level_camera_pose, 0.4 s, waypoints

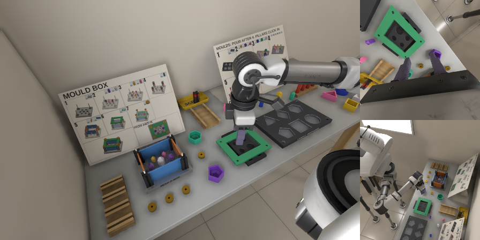R 136 442 396, 0 100 0, -10 0 -100, 50. Base. Camera 597, -7 67 74, 99 11 0
R534611349500600500490500400050 B500500500

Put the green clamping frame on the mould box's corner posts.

R551621354501600500528500404050
